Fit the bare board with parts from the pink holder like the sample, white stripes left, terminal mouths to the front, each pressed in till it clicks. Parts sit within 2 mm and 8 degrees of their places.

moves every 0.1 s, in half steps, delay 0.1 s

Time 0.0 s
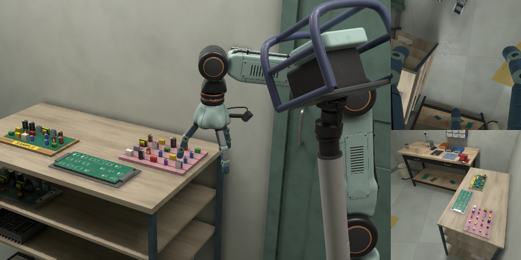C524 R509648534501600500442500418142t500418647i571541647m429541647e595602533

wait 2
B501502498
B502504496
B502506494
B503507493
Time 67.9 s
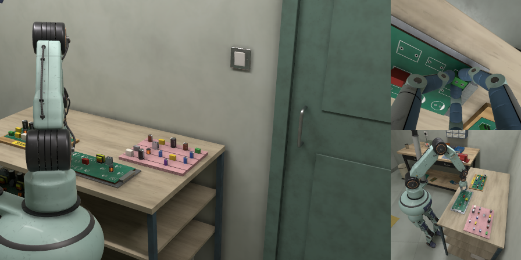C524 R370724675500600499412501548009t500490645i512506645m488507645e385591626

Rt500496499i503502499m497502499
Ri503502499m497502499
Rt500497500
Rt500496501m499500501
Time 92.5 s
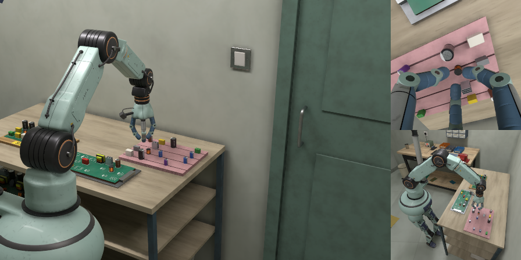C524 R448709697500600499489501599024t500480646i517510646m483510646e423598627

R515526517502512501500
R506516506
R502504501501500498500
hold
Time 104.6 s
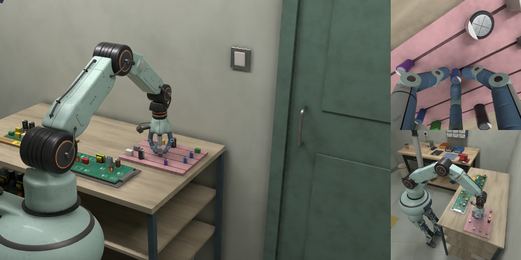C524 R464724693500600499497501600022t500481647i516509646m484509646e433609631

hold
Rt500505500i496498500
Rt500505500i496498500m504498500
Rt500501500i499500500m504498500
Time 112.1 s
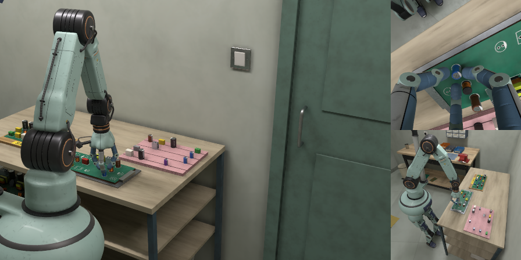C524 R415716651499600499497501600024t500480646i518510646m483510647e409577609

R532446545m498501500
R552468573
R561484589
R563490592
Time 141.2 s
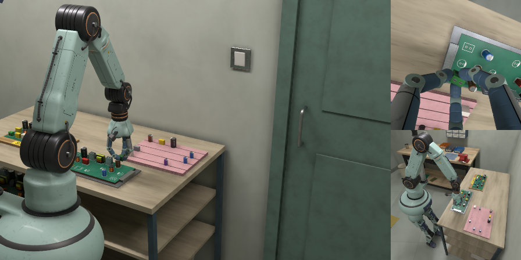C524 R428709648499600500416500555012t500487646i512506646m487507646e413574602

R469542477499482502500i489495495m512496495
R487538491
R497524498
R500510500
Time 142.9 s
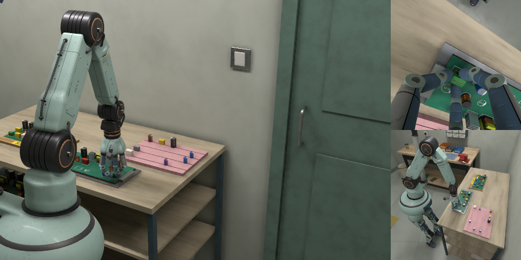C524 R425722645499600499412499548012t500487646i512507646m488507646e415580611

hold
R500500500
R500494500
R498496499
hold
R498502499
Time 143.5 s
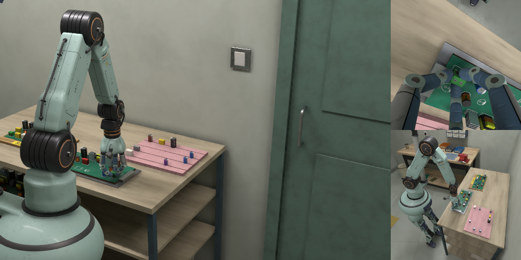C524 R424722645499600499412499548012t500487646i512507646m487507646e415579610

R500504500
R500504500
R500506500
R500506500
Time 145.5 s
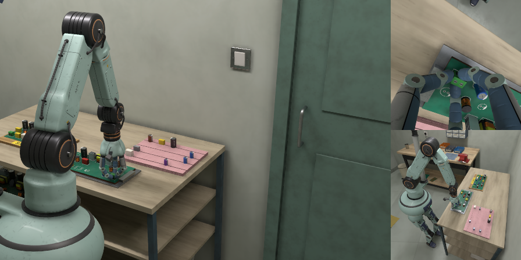C524 R424724645498600499412499548009t500489644i512505645m488506645e416581612

hold
hold
R500498500
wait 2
Rt500511494i483491490m516491490
Rt500501500i499500500m501500500
Rt500498500i502501500m498501500
R500498500t500496500i503502500m497502500
Rt500494500i505503500m496503500
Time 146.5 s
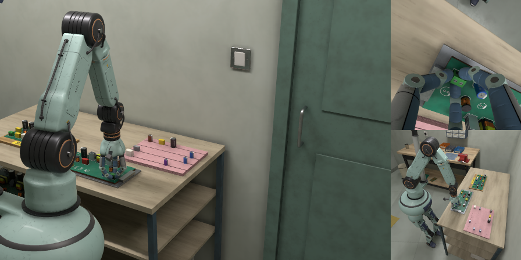C524 R424724645499600499412499548014t500486645i514507646m486507646e416581612

Rt500493501i505504500m495504501
Rm497503501
hold
R500494500
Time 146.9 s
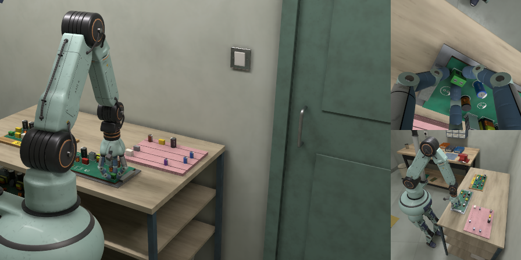C524 R424724645499600499412499548026t500479646i519510646m482510646e415581612

R500484500m499500500
R500466500
R500446500
R502440518t500499500m499501500
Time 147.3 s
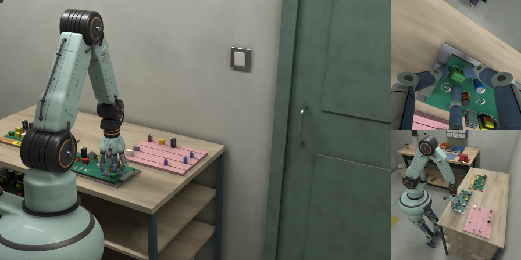C524 R424718645499600499412499548028t500479646i519511646m481511646e414576606

R507446550
R513462578
R516480592
R517492598500498500500
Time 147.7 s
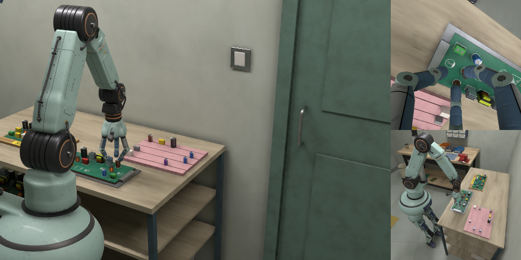C524 R426708658499600499412499548029t500478646i519511646m480511646e413577607

R517496598501498498500
R517500598
R517504598503500499500
R515510589
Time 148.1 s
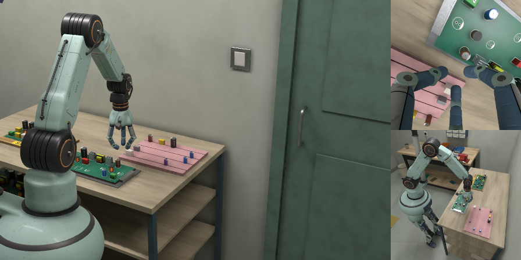C524 R430707679499600499412500547029t500478646i519511646m480511646e415586619

R512514575
R508516556
R505518532
R503516514
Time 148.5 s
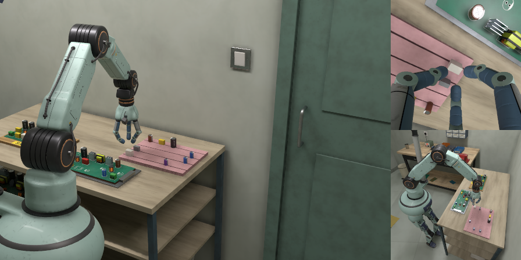C524 R432710693499600499412500547029t500478646i519511646m480511646e416594626

R501508506
hold
hold
hold
R502512497
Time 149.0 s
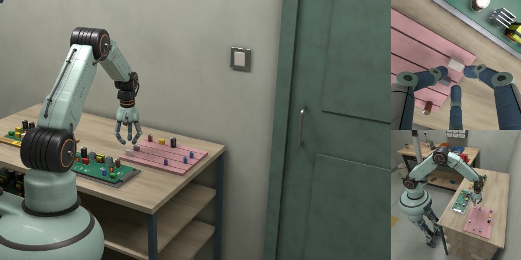C524 R432712695499600500412499547029t500478646i519511646m480511646e416596628

R503526495499500497500
R502534497
R500534500
R500532500
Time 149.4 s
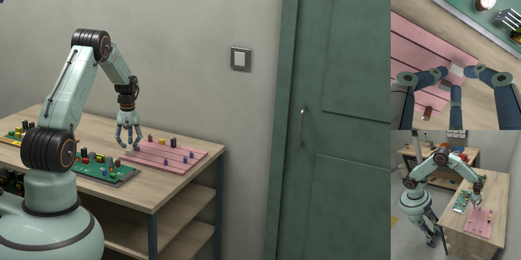C524 R433718695500600499412501547029t500478646i519511646m480511646e417599630

R500528500
R501520498
R500512500
R500506500
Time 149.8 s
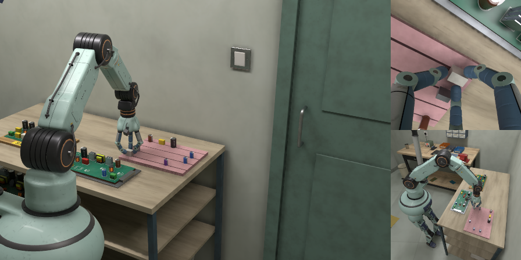C524 R433723695500600499412501547029t500478646i519511646m480511646e417601632

hold
Rt500504500i496498500m504498500
hold
Rm504498500
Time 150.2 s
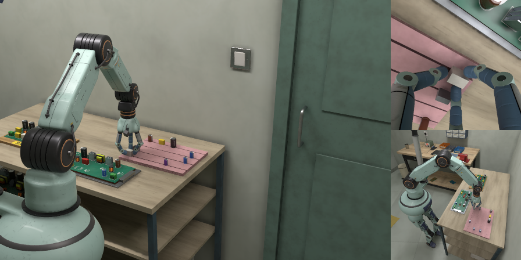C524 R433723695500600500412501547028t500479646i519511646m481511646e417602632

Rt500504500i496498500m504497500
Rm504497500
Rt500499500i499500499m501499499
Rt500503498i495497497m505497497
Rt500506497i491495495m509495495
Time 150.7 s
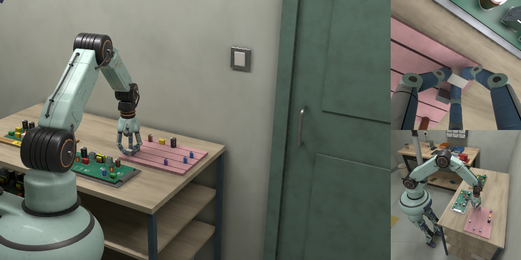C524 R433723695500600500412501547021t500482647i516509646m484509647e417601632

R500498500t500508496i490494495m511494494
R500486500
R500470500t500507497m510495495
R498446499
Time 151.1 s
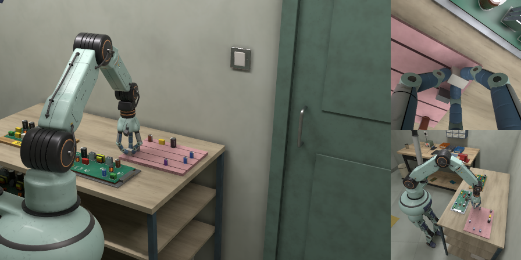C524 R433722695500600500412501547018t500483645i515508646m485508646e417601632

R492428494
R463432476
R432450455499500502500
R412470444
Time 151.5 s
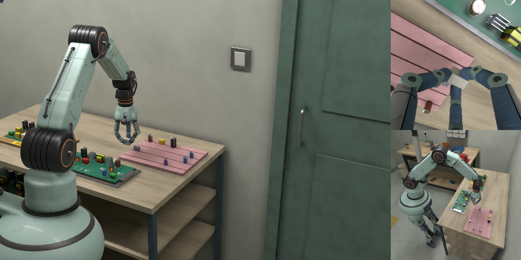C524 R428708691500600500412500547018t500483645i515508646m485508646e412589622

R407486441
R406496440501500503500
R406500440
R407506441
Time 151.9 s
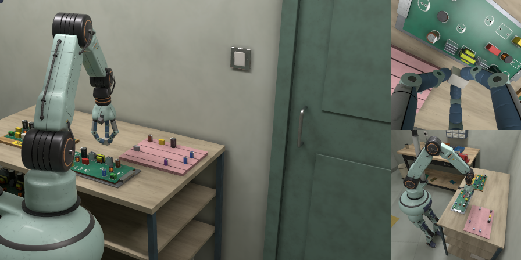C524 R407705678500600500412499547018t500483645i515508646m485508646e403580614

R411514443
R426528453
R447540467
R474542485
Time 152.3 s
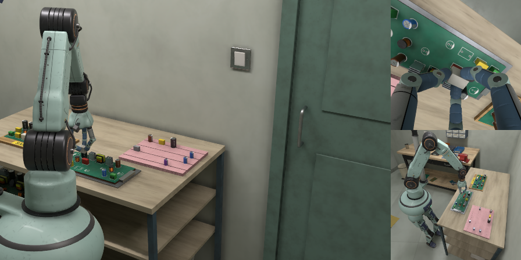C524 R390709666500600500412500547018t500483645i515508646m485508646e396578612

R493534496i490496495
R500520500
hold
R500500500
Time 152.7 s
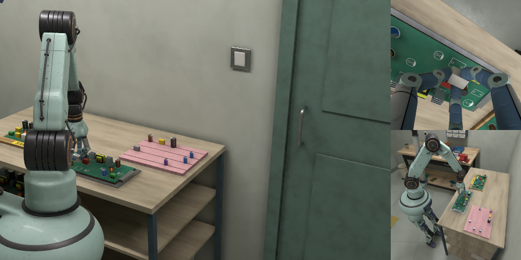C524 R387715665499600500412499547018t500483645i515508646m485508646e396581615

hold
R500502500
R502510501
R503520499
R501522498
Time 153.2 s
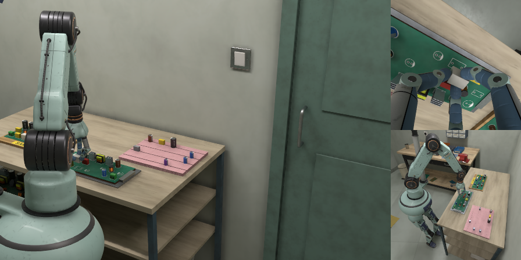C524 R388717665499600500412499547018t500483645i515508646m485508646e396582617

R500518500
R500512500
R500510500
R500508500
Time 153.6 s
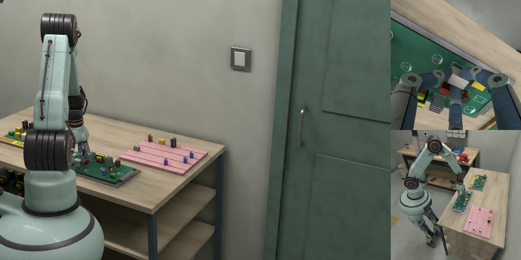C524 R388720665499600500412499547018t500483645i515508646m485508646e396583618

R500506500
R500504500m510496495
R500504500
hold
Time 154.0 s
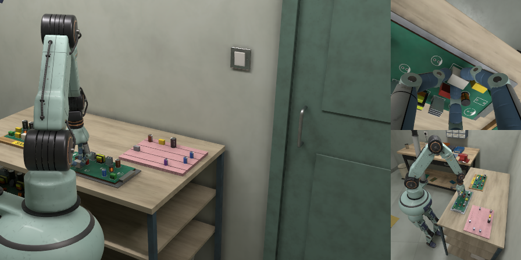C524 R388721665499600500412499547017t500484645i515508645m485508646e396584619

hold
R500506500t500509496i487494494m513494494
R500510500t500517491i478488486m523489486
R500514500t500523487i471484479m530485479
R500520500m530485478
R499524502i471484479
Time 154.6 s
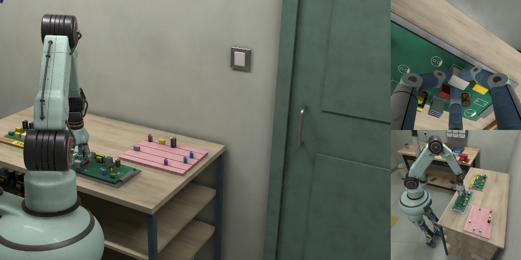C524 R388722665499600500412499547015t500485645i514508645m486508645e396585620

R499526502m529483478
R500522500
R500520500
R500512500
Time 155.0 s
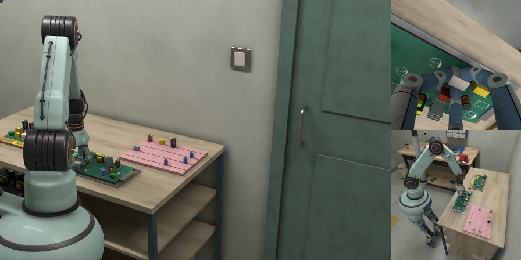C524 R388723665499600501412499548014t500486644i514507644m486508644e396585621

R500502500
R500500500
R500498500
hold
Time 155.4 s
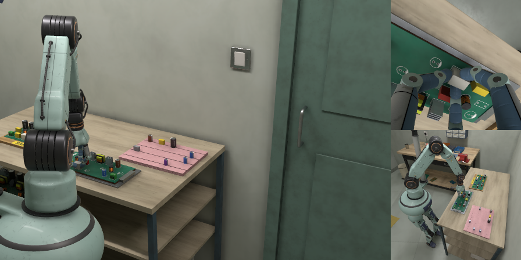C524 R388723665499600500412499547015t500486645i514507645m486507645e396585620

hold
Rt500511494i484491491m516491491
Rt500501500i499500500m501500500
Rt500498500i502501500m498501500
Rt500496500i503502500m497502500
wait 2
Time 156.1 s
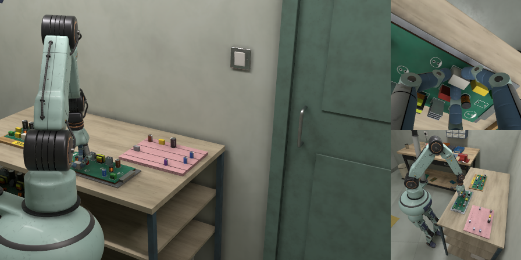C524 R388723665499600500412499547021t500483645i516509646m484509646e396585620

Ri501501500m499501500
Rt500497500i502501500m498501500
R500492500t500496501i503502501m497502501
R500480500
R500464500t500498501
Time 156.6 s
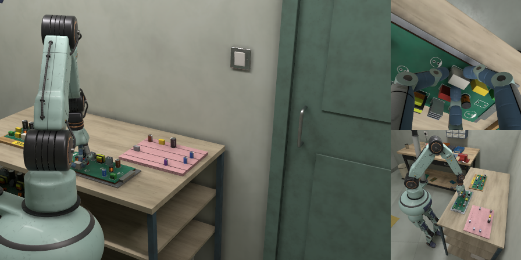C524 R388721665499600500412499547028t500478645i519511646m481511646e396584619

R502444501
R517442518500502500500t500501500i497498499m504498499
R545454544498506499500t500510496i486492493m514492493
R565470565498506499500t500504499i494497498m506497498
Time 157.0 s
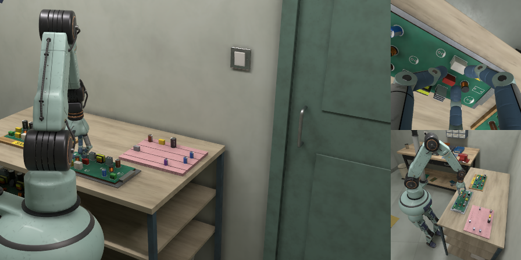C524 R390710668499600500413499548028t500478646i519511646m482511646e398580614

R571484574500508500500t500512495i485492492m514492492
R573492575501510498500t500499501i501501501m499500501
R574496573502510497500t500495503i508504504m492504504
R574498573504508498500i511506506
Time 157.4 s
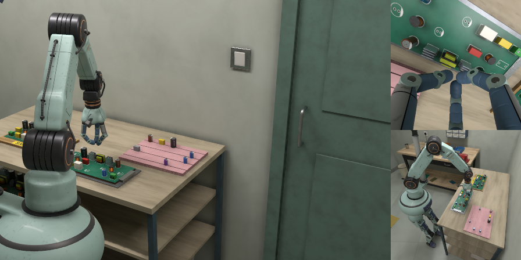C524 R406707684500600500416500554007t500485643i509505641m491505642e405586621

R573500575503508499500
R573500575501510498500
R573500575501510498500
R572500572504510498500
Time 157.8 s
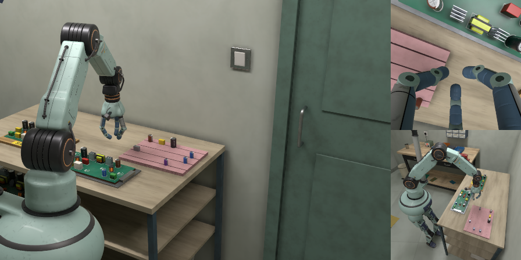C524 R422707700500600500420500560025t500479647i518510646m482510646e412597630

R572500572504510498500
R573502575501508498500
R571504574501508498500
R567508569504508498500
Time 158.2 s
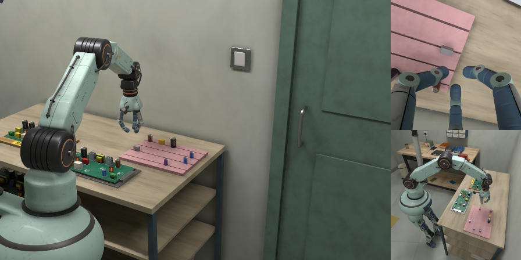C524 R438707717501600501424500565026t500479647i518510646m482510646e419614639

R558510560504506498500
R544512546503504499500
R528514530
R513512516
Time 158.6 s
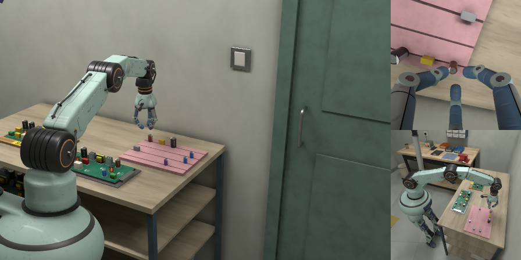C524 R449710727501600502427500568026t500479647i518510646m482510646e423630644

hold
R501500503
hold
R500500500
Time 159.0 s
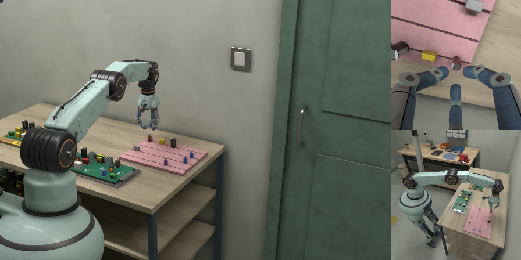C524 R451711729501600502427499568026t500479647i518510646m482510646e424636645

hold
hold
R499512502
R501526503
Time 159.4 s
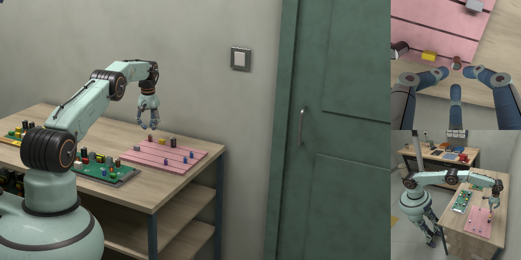C524 R451711729501600503427499568026t500479647i518510646m482510646e424637646

R501534503
R500534500
R500532500
R500528500
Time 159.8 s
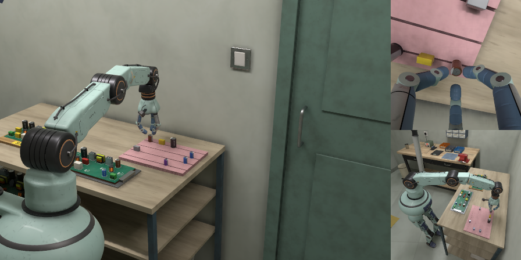C524 R451718730501600502427499568026t500479647i518510646m482510646e425641646

R500520500
R498512499t500505500i496498500m504498500
hold
Rt500505500i496498500
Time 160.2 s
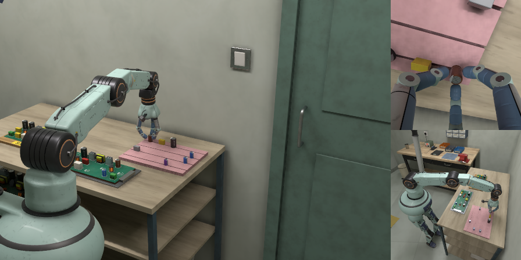C524 R450722729501600502427499568022t500482647i517509647m483509646e425641646

Rt500505500i496498500m504498500
Rt500501500i498499500m500501500
Rt500509495i488493493m512493493
Rt500518489i477486484m523486484
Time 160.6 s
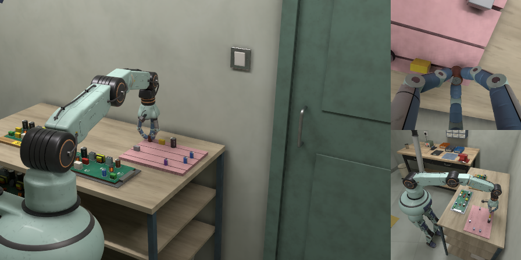C524 R450722729501600502427499568017t500485647i514509647m485509647e425641646

Rt500525484i469482475m531482476
R500498500
R500486500i471483477
R500470500t500523486
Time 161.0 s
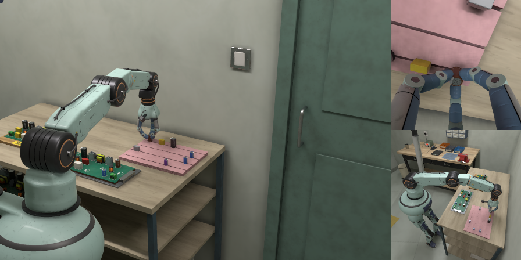C524 R450722729501600502427499568013t500487645i513507646m487507645e424641646

R501448498
R499432494500506500500
R492436473500528500500
R482452445499552502500
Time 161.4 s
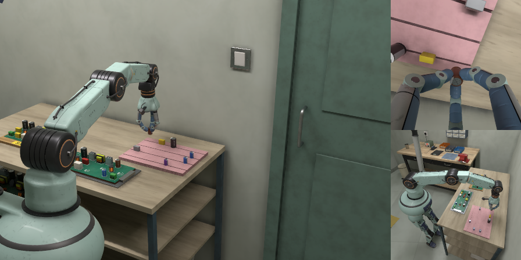C524 R450710728502600503430499572013t500487645i513507646m487507645e424628644

R479468431501572503500
R480482429499586504500
R480492429498592503500
R480496432498592503500
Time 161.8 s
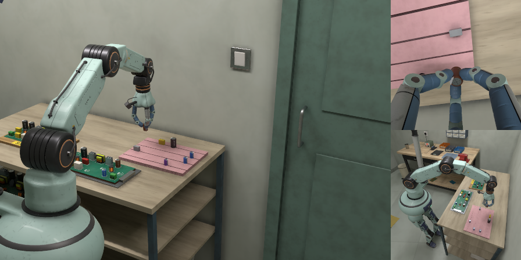C524 R446704714501600502480498598013t500487645i513507646m487507645e421606634

R479496431498592503500
R480498429498592503500
R480500429499592502500
R479500431499592502500
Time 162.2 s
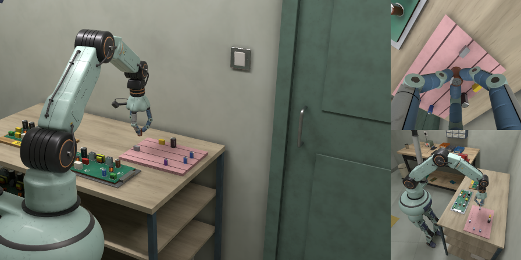C524 R442703698501600501548499588013t500487645i513507646m487507645e419593625

R480500432499592502500
R479500431499594502500
R480502432497592501500
R479502431497592501500
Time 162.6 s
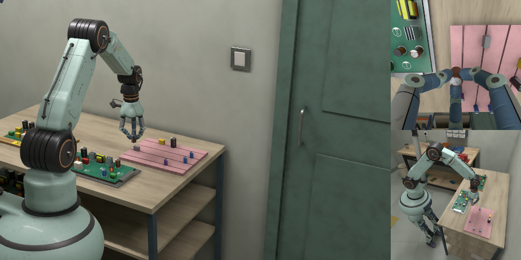C524 R438703685501600500590499544013t500487645i513507646m487507645e417587619

R479502431499592502500i470484476m530484477
R480504432499592502500
R480508432497590501500
R480512432497586501500
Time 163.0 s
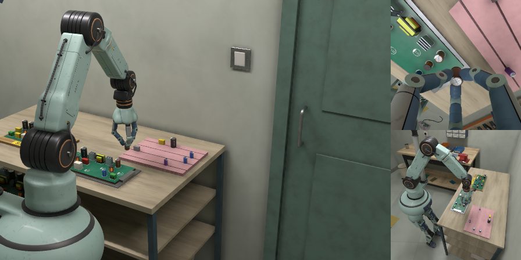C524 R433704669500600499597500476013t500487645i513507646m487507645e415579610

R482524437497566501500
R485538450498540499500
R492540473498518499500
R497534491
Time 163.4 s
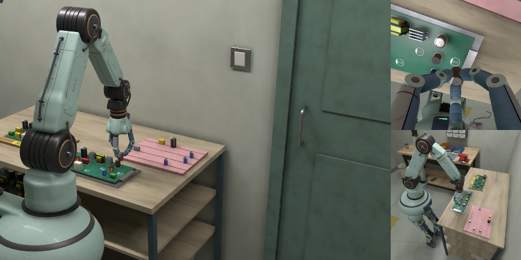C524 R429710655500600498573499432013t500487645i513507645m487507645e414577607

R500520500
hold
hold
R499512502500494500500
